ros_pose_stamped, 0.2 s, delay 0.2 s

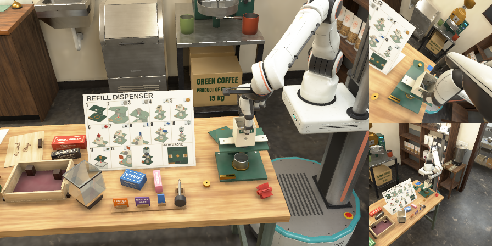R 471 345 222, 0 1 -100, 0 -100 -1, 40, tips 20 25 176, 21 108 178, 9 64 89, -14 61 79, -31 59 73. Base. Camera 705 1273 940, -2 -80 -61, -100 5 -3
pose: {position: {x: 0.4707, y: 0.3447, z: 0.2221}, orientation: {x: -1.000, y: -0.002, z: 0.002, w: 0.005}}
gripper: {position: 0.0398}
thumb: {thumb_x: 0.0204, thumb_y: 0.0249, thumb_z: 0.1761}
index: {index_x: 0.0215, index_y: 0.1077, index_z: 0.1778}
middle: {middle_x: 0.0092, middle_y: 0.0642, middle_z: 0.0887}
ring: {ring_x: -0.0140, ring_y: 0.0614, ring_z: 0.0795}
little: {little_x: -0.0309, little_y: 0.0590, little_z: 0.0726}
base: {forward: 0.0000, left: 0.0000, turn_left: 0.000}

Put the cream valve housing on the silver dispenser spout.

pose: {position: {x: 0.4700, y: 0.3445, z: 0.2147}, orientation: {x: -1.000, y: -0.002, z: -0.001, w: 0.002}}
gripper: {position: 0.0244}
thumb: {thumb_x: 0.0220, thumb_y: 0.0508, thumb_z: 0.1712}
index: {index_x: 0.0245, index_y: 0.0826, index_z: 0.1728}
ring: {ring_x: -0.0142, ring_y: 0.0618, ring_z: 0.0791}
little: {little_x: -0.0303, little_y: 0.0589, little_z: 0.0727}
base: {forward: -0.0002, left: 0.0001, turn_left: 0.000}
